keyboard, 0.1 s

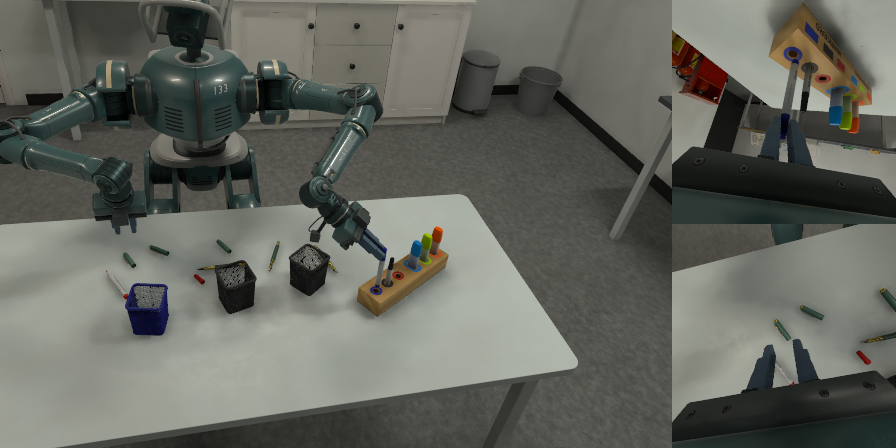R -427 912 1070, -9 95 31, 97 1 26, 25. L 183 874 1004, 77 61 -20, 26 0 97, 11. Base. Camera 1045, 6 62 78, 100 -9 0

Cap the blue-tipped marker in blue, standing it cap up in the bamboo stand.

L> a1 f2 s1 x4
